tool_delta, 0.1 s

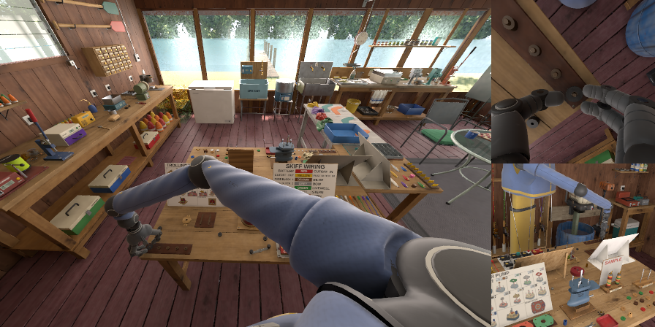R -526 922 407, 0 100 -1, -71 0 -70, 27, tips 0 -26 158, 15 24 160, -15 24 160. Base. Camera 937, 0 63 77, 100 0 0

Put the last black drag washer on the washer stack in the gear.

R500500511500500500494t500504500i500496500m500496500 B500500500
